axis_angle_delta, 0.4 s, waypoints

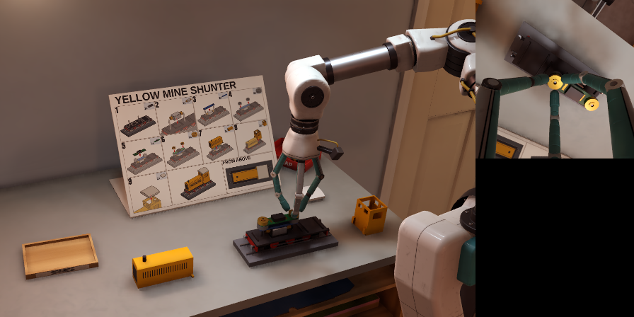R 485 -19 100, 0 0 -100, 8 100 0, 21, tips 0 -17 199, 15 9 199, -15 8 200. Camera -419 768 878, 72 -50 -48, -54 -84 5

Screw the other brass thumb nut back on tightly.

position: -0.1 0.0 0.5; rotation: 0.00 0.00 1.00 54.9; gripper: 2.9; thumb: 0.0 -0.5 0.0; index: 0.3 0.1 0.0; middle: -0.3 0.2 0.0
